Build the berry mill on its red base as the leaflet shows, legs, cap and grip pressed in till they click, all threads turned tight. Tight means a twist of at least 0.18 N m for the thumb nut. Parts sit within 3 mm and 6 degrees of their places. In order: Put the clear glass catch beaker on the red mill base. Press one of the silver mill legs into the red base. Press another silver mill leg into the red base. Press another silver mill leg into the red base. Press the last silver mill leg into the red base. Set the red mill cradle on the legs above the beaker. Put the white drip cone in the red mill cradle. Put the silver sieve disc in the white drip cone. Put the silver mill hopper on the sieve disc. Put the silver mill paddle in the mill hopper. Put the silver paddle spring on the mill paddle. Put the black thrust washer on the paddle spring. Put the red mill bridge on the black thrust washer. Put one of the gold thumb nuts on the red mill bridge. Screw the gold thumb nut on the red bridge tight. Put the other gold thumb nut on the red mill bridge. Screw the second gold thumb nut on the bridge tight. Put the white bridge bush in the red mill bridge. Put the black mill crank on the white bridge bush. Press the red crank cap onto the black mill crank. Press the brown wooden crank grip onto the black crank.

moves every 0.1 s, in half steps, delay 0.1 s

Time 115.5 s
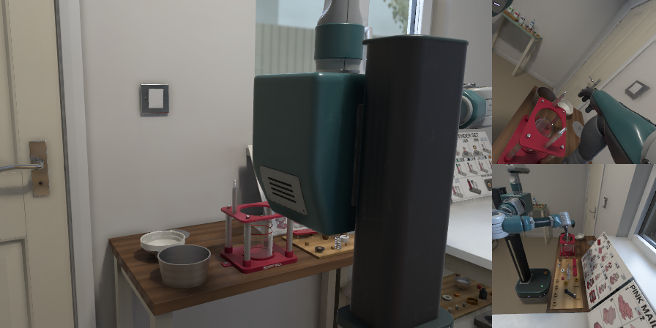C510 R526551525465593489412463470096t514468611i522625610m504623614r486611614l469592605e632509496

Rt501497497r501511493l501518485
R497494496t501503503i500498502m500498503r500498503l505499501
R493466497t500509508i500492507m500495504r500494506l504498503
R481438495502502498500i500490508m500495504r500493506e489478508
R450446492501506494500t500504503i500496504m500494504r500494504l501498502
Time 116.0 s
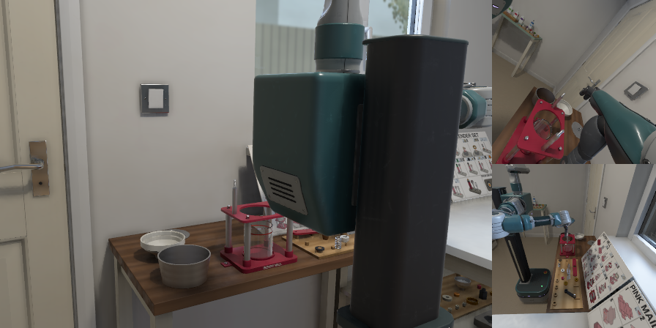C510 R526547525465593489412463470096t515470612i521625611m504625613r487625610l471618591e631508496

R419480487502510489500t500501500i500496503m500495504r500496503
R402518485502510488500
R403538487502512488500t500501501
R405550487502512488500t500502501e421466551
R404552485502512488500t500500501e411460549
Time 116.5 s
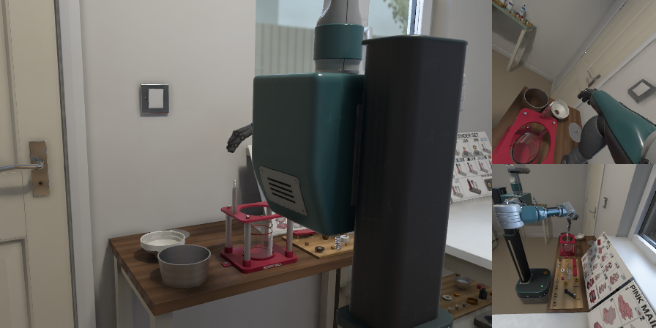C510 R506547523474596493407473477096t515473614i521619615m504620617r487620613l472617593e619501507

R404550485502512488500t500501500i500498501m500499500e402464546
R403552487502512489500i500500501m500500501e393462539
R405552487502512489500i500501500m500500501e384462533
R405552487502512488500m500501500e374460524
R404552485502512488500i500500499e367464515
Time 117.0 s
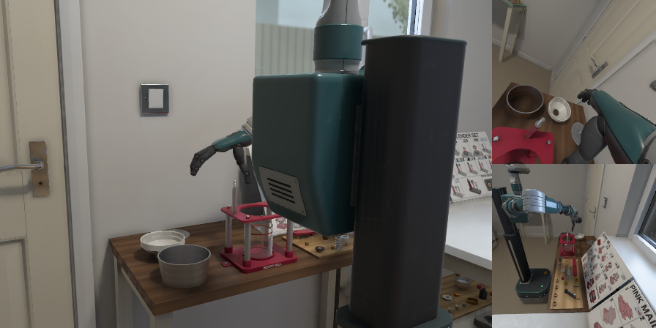C510 R482560520484599496402484486096t515474615i521619616m504620618r487620613l472617593e593490518

R402552485502512488500m500500499e359466504
R403552487504512487500
R405552487504512487500
R409558486502512489500
R415564487502510489500
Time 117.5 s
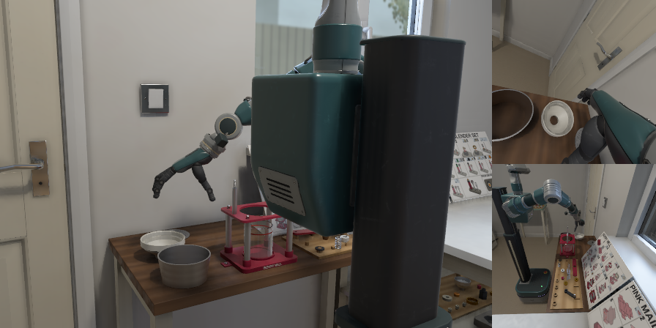C510 R459573518496600499400496496096t515474615i521619615m504620617r487620613l472617593e557482518

R436570492503508491500e411546490
R457574495501506496500e441560499
R481568497e471560507
R493556497e487552508
R499532496e497534507
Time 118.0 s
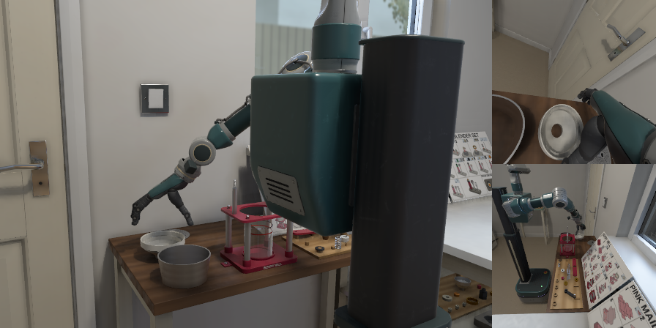C510 R447590517501600500400501501096t515474615i521619615m504620617r487620613l472617593e537492516

R500512498502500500500e498514502
R500500498e500508502
Re500506502
hold
hold
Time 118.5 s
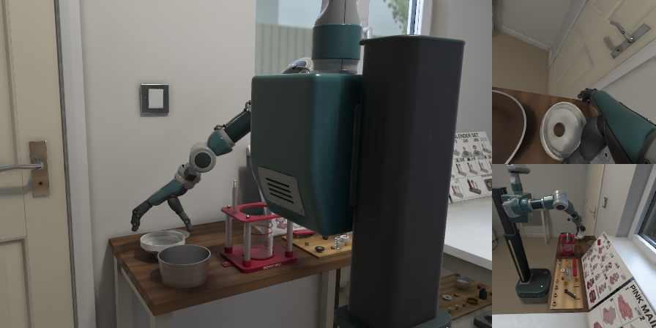C510 R447593517501600500400501501096t515474615i521619615m504620617r487620613l472617593e537496516

hold
R500512500e503522506
R500526502e506538509
R502532502e506542509
R500526498e503532506
R499514496e503520504
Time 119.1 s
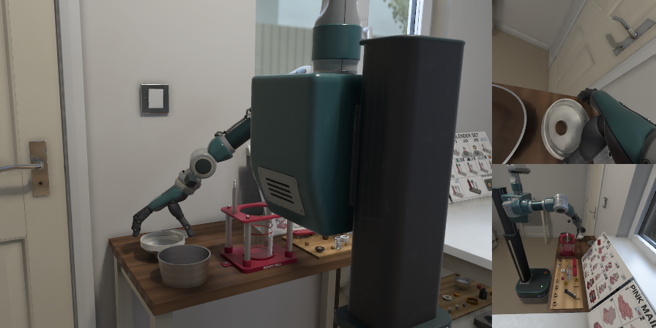C510 R447598517501600500400501501096t515474615i521619615m504620617r487620613l472617593e537500517

Re500512502
R502500498
hold
hold
R499500496
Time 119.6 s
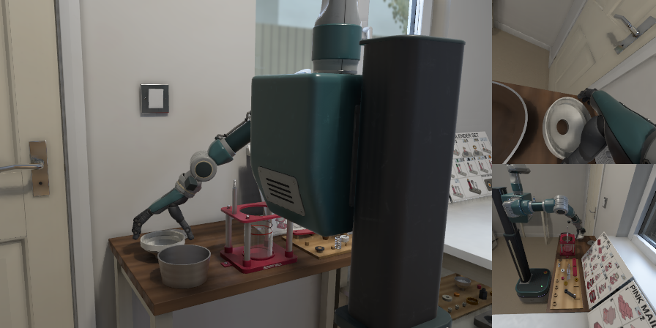C510 R447599517501600500400501501096t515474615i521619615m504620617r487620613l472617593e537502518

hold
hold
R499500496
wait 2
Rt500503503i500497503m500496504r500495504l500495504
Rt500504503e505512503
Ri500496503m500495503r500494504l500495504e507516505
Rt500503502i500494504m500493504r500493504l500495504
Rt500502501i500494504m500494503r500494503l500495504
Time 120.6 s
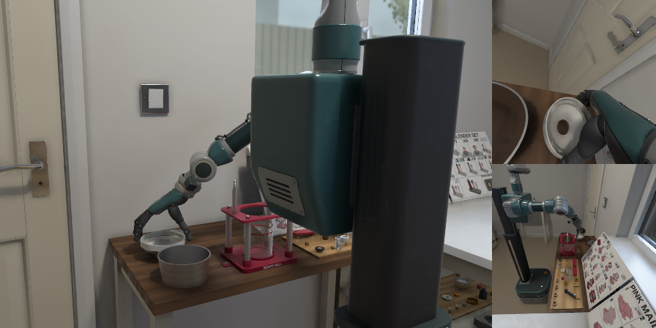C510 R447599517501600500400501501096t515478618i521616618m504615620r487615617l472611597e538504518

Rt500502501i500494503m500495503r500494503l500495504
Rt500503501i500492504m500495503r500495502l500495503
Rt500503501i500493503m500495502r500495502l500495503
Rt500501500i500499500m500495501r500496501
Ri500498500m500499500r500495500
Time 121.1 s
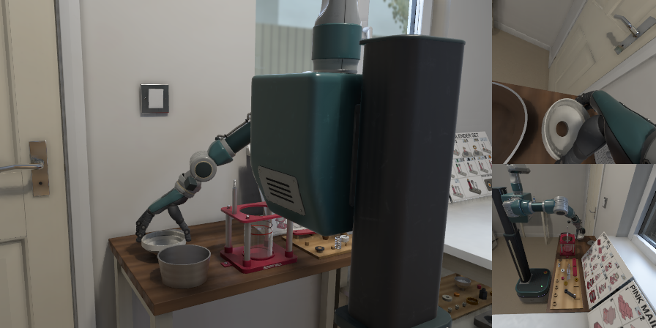C510 R447599517501600500400501501096t515481619i521609623m504608625r488606622l472603603e538504518

Rt500507502i500494502m500498500l500498501
Rt500514505i500491504m500496501
Rt500518505i500489504m500494501
Rr500497501
Ri499487504r500496501
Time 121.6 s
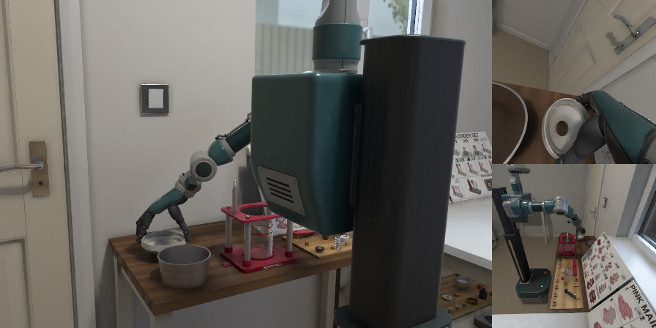C510 R447599517501600500400501501096t516483620i521610623m504608625r487603621l472601604e538504518

Rt499514503i499486504m500492501e505514503
Rt498514503
hold
hold
hold
R499488496e513504504
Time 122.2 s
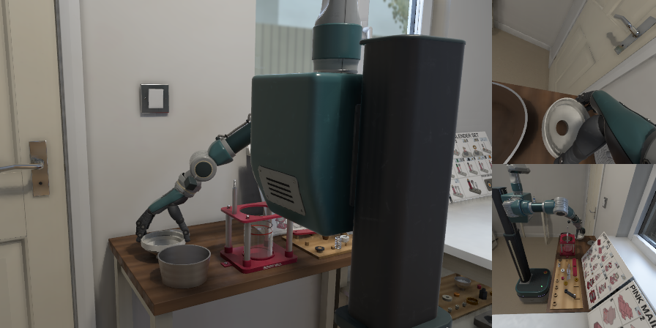C510 R447599517501600500400501501096t516483621i521610622m504608625r487602621l472601604e539505519

R499462496t497514503r501496501e524502508
R500428498e528482508
R502402498
R505390495500502500500
R515388494500504500500
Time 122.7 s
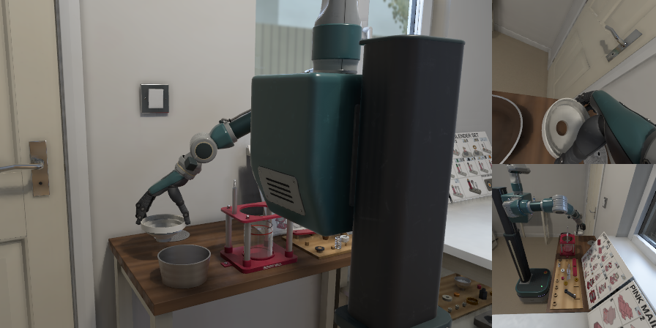C510 R447584517501600500400501502096t515483621i521609623m504608625r487602622l472601604e544500520

R532392495500508500500e548434496
R552400494500512500500e560428493
R570414495500516500500t497513502e573428488
R584428495500520498500
R594438495500522498500
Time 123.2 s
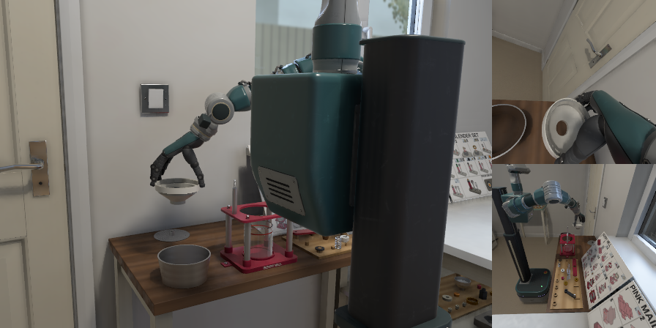C510 R459559516500600501401500512096t515483621i521609622m504608625r487602622l472601604e558483518

R598444494500524498500
R598446494500524500500e601458472
R598446494500524500500e602470469
R598446494500524498500e612498476
R600446494500524498500t498512503i500486505e613514474
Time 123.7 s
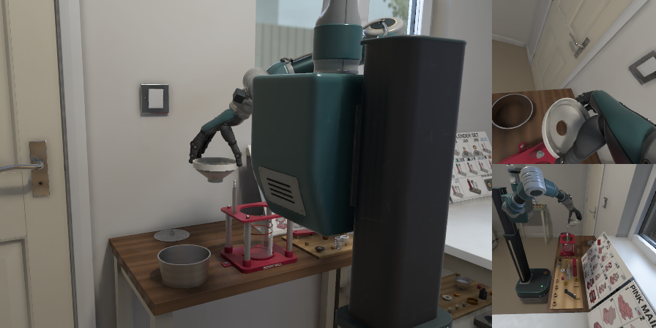C510 R484545516499600501405499532096t515484621i521610622m504608625r487603622l472601604e583471512

R601460496500524498500e610518468
R603482496500524498500e606536469
R587522496500520498500e584558483
R556568497500514498500e553574504
R526598498e519572519
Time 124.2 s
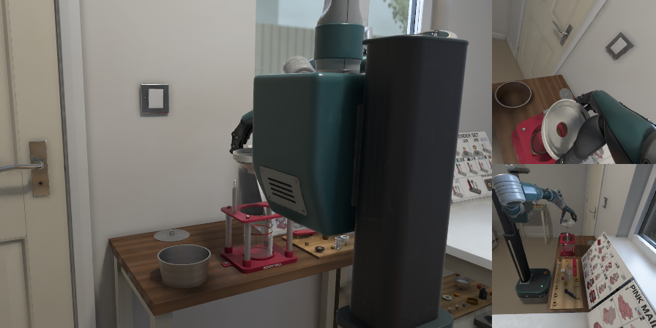C510 R508542515499600500413499550096t514482620i522608623m504607625r488602622l472601604e610478505

R508604499
R502590498
R499572496500500500500t500513503i498488504m501494501r501498500e497548517
R499546496e498540511
R502522498e503524504
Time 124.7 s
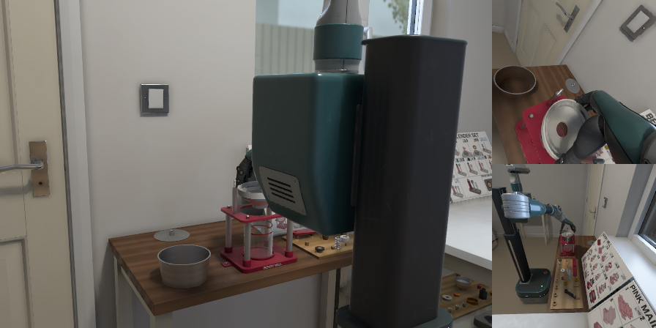C510 R510564515500600500414500551096t514482620i521609623m504607625r488602622l472601604e611492510

R500504498e504508499
Rr500497501
hold
hold
hold
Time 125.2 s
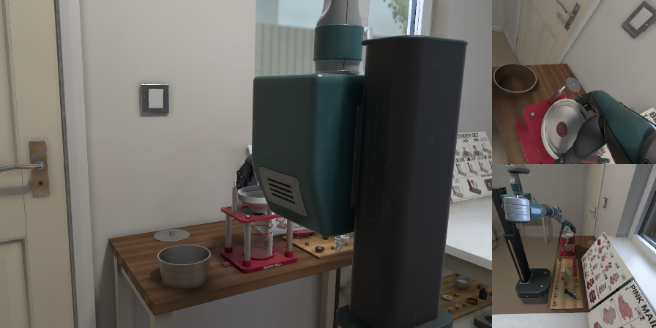C510 R510566515500600500414500551096t515482620i521609623m504607625r487602622l472601604e611495511

hold
hold
hold
R500498498
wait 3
R498506500498502500500
R498514502496502503500
R499518504495502505500
R500516502495500505500
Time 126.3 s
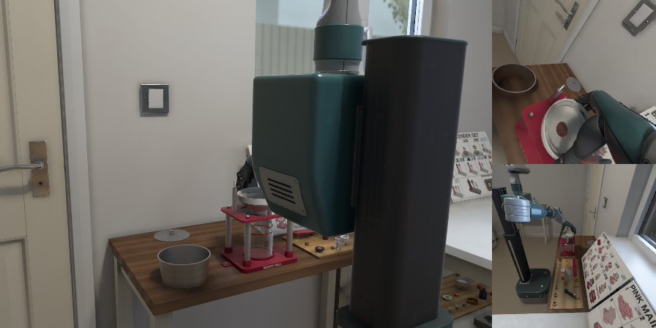C510 R510567516499600498414500552096t515482620i521609623m504607625r487602622l472601604e611496511

R500510500
hold
R498506498
R497510496
R499514496
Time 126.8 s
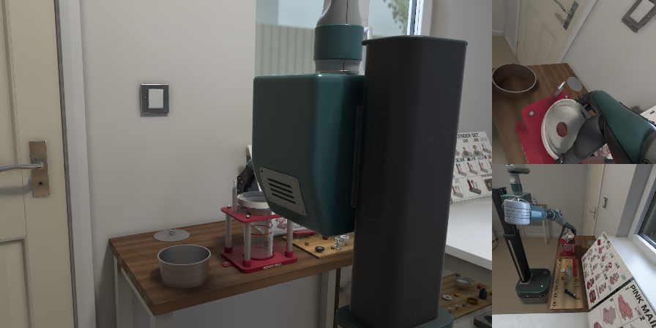C510 R510570516497600496414500552096t515482620i521609623m504607625r487602622l472601604e612498511

R499514496t499512502i498486504m500493501r501497500
R500514498
R500514498
R500512498
R499510496
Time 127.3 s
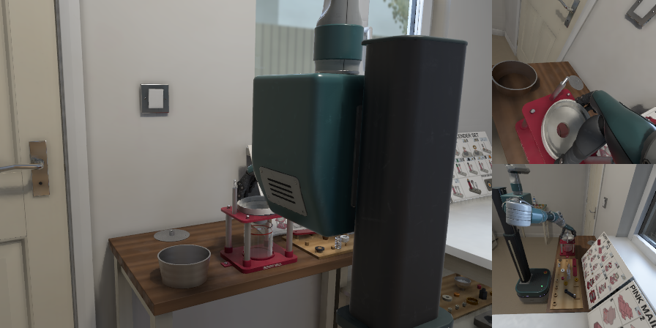C510 R510574516497600496414500552096t516482620i521608623m504607625r487601621l472601604e611500512

R500508498
hold
hold
hold
Rt498509502i499491503m501495501r501499501
Rt499503501i500497501m500498500r500499500
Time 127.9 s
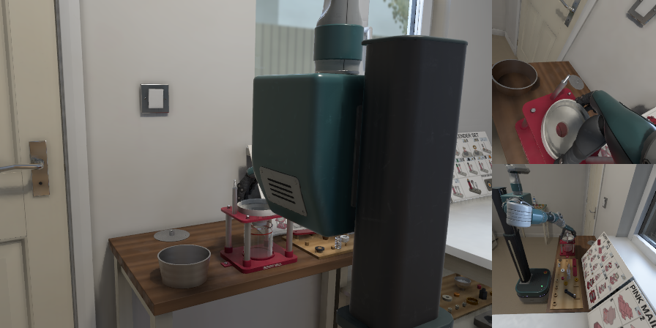C510 R510575516497600496414499552096t516481620i521609623m504607625r487601622l472601604e611501512

Rt500499500i500501500m500501500r500501500
Rt500499499i500502499m500501499l500502499
Rt500499499i500503499m500502499r500502500l500503498
Rt500498498i500504498m500503498r500503500l500504498
Rt500496497i500509495m500507495r500508498l500507496
Rt502492495i500511492m500510493r500511495l500509494
Rt497495497i500506495m500509494r500514492l500509493
Rt499499499i500505496r500511493l500507494
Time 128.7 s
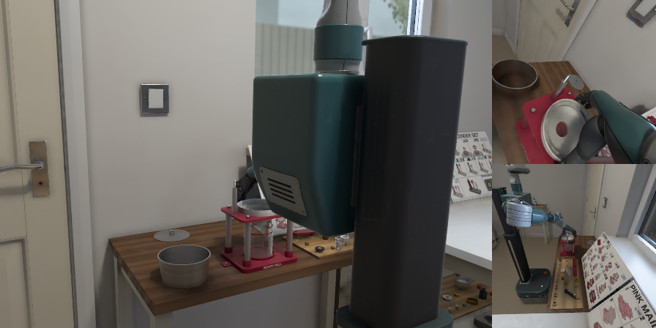C510 R510575516497600496414500552096t517474615i521618618m504616619r487611619l472610598e611501512

Ri500501498r500507496
Rt500501500i500501499l500503497
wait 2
Rl499503497
hold
R499496496
R499476496
